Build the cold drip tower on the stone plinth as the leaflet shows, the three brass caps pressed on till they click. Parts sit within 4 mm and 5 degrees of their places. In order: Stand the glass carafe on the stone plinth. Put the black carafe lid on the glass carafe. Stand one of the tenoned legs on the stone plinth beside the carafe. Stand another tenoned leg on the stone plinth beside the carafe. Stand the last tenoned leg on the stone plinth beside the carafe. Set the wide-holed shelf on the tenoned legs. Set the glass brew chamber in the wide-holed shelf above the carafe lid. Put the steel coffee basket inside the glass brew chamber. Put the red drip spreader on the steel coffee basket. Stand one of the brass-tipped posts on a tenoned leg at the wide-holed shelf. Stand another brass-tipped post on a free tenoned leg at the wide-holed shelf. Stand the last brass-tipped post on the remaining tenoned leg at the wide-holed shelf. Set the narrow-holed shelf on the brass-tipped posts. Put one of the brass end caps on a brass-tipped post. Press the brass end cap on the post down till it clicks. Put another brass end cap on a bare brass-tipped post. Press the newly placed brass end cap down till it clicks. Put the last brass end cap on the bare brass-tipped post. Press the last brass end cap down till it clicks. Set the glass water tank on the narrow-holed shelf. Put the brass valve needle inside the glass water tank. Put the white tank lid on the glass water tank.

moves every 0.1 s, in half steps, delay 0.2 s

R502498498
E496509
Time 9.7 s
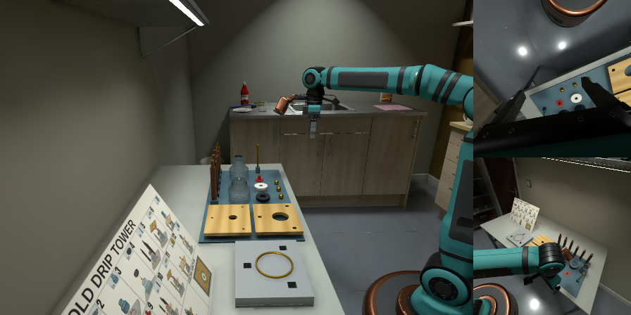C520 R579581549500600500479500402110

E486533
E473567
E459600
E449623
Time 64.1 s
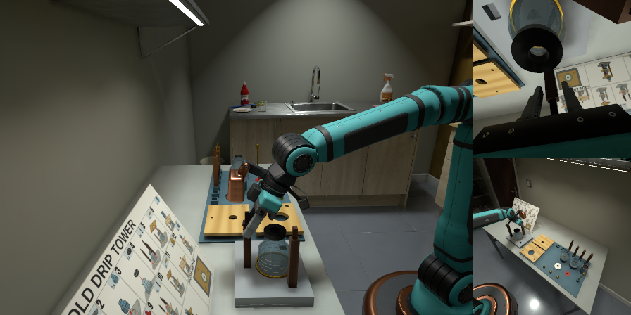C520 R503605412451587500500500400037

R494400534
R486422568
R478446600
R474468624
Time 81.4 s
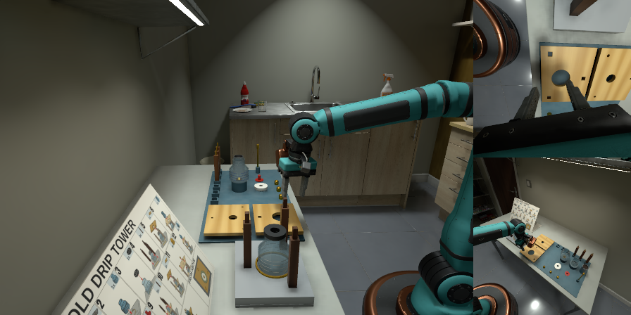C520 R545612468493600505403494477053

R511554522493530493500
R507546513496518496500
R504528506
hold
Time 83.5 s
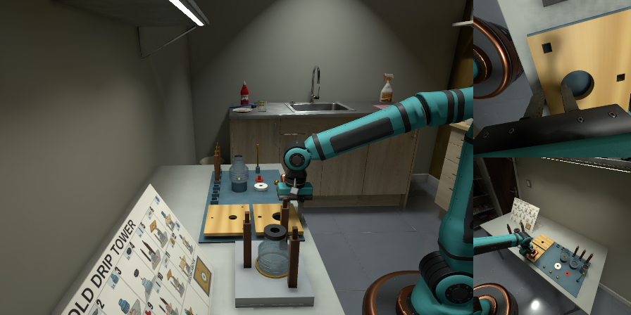C520 R547636472500600500400500500031

R502446500
R500408500
R500378498
R500360494
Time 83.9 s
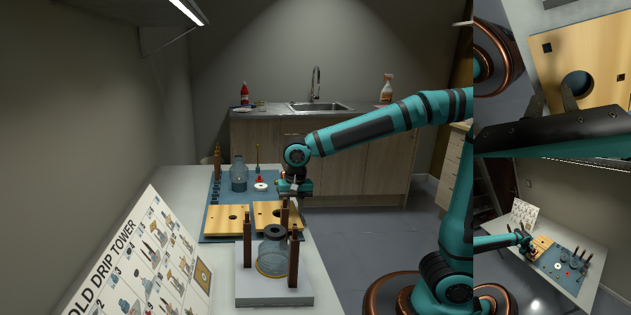C520 R547631472500600500400500500031

R498354486
R496360468
R490368448
R484386422
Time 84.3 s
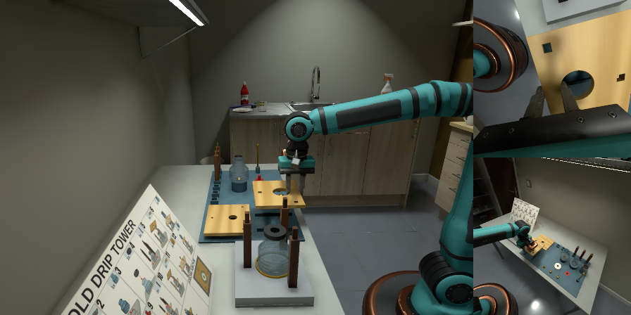C520 R547608471500600500400500500031

R480404400
R476430380
R474450368
R472468362
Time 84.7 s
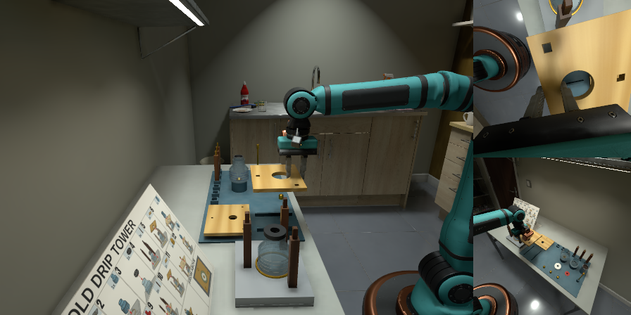C520 R544590458500600500400500500031

R472478360
R472484358
R472492360
R476510376
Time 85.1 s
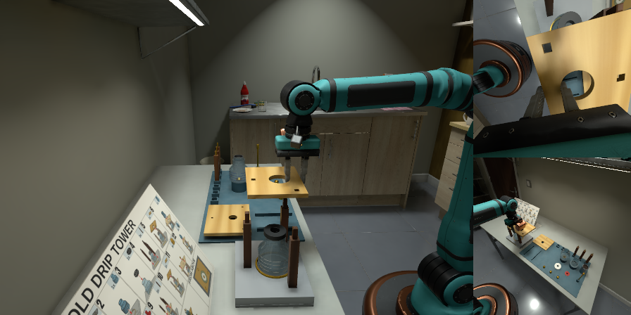C520 R539585435500600500400500500031

R480526396
R488538432
R494538462
R498528486
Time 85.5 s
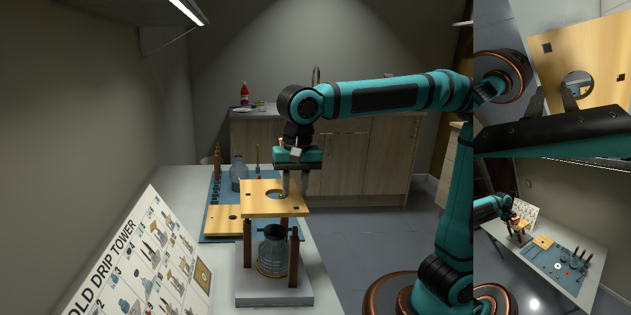C520 R535587415500600500400500500031

hold
hold
hold
hold
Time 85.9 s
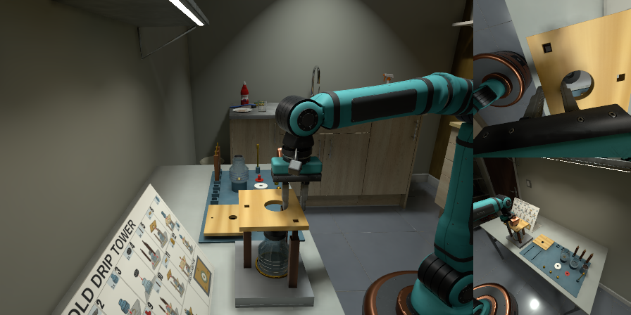C520 R534591412500600500400500500031

hold
R502500502
R502506502
R502510502
R502510502
R504510502
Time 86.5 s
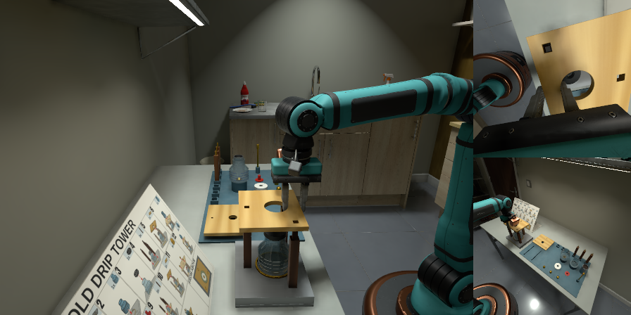C520 R534592412500600500400500500031

R504510502
R502510502
R502510502
R502512502
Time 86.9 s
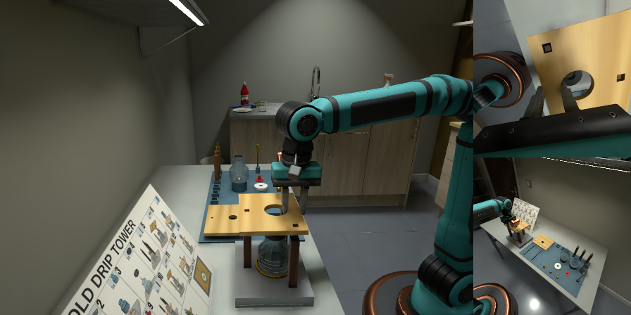C520 R534594412500600500400500500031

R502512500
R502512500
R502510500
R502510502
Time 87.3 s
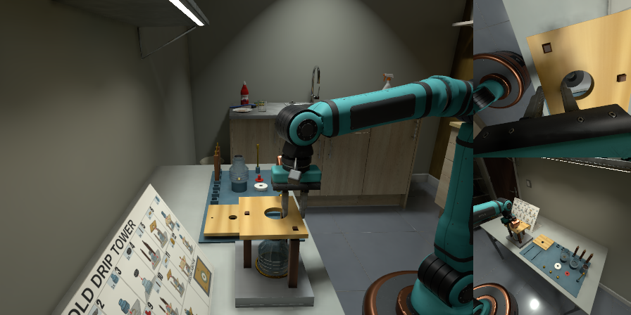C520 R534597412500600500400500500031

R502508502498500502500
R502506502
hold
hold
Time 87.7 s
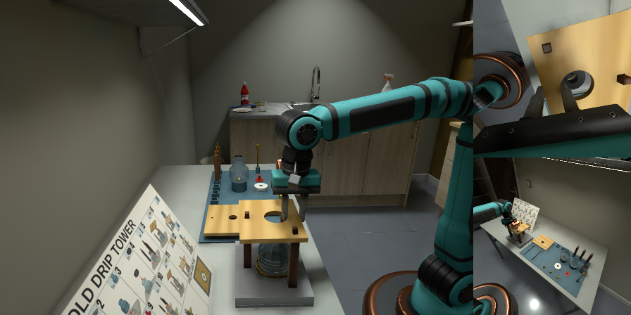C520 R534599412500600499400500500031

hold
R502498502500500500518
hold
hold
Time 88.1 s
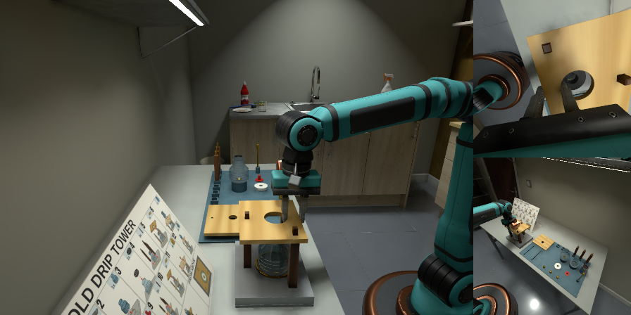C520 R534600412500600499400500500031

R502498500
R502486500
R502462502
R500442516
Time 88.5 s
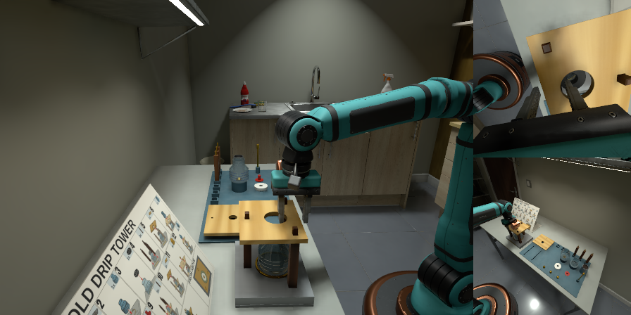C520 R534600412500600499400500500049

R494430542
R488440574500498500500
R480458606500496500500
R476480626
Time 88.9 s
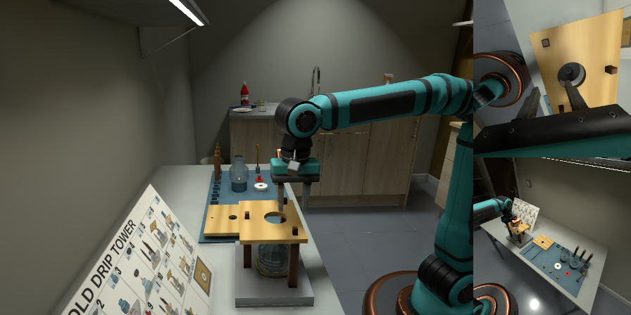C520 R533591416500600499400500500049

R472496638500494500500
R472506640500494500500
R473510641500494500500
R473512641502494500531
